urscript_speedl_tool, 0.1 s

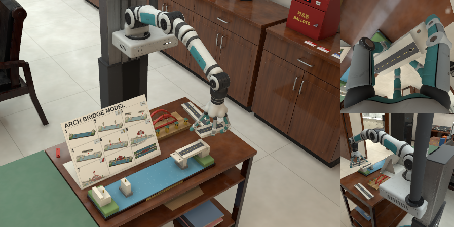R 258 1147 1496, 0 100 0, 49 0 -87, 64, tips 0 -40 146, 90 -30 145, 23 33 146, -23 33 146, -100 -32 140. Base. Camera 1310, 3 58 81, 100 -5 0

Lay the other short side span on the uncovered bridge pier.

speedl(in_tool([0.000, 0.000, 0.000, 0.00, 0.00, 0.00]), a=5)
rq_move(176)
set_thumb([0.000, 0.000, 0.000])
set_index([0.000, 0.000, 0.000])
set_middle([0.000, 0.000, 0.000])
set_ring([0.000, 0.000, 0.000])
set_little([0.000, 0.000, 0.000])
set_base([0.005, -0.205, 0.01])
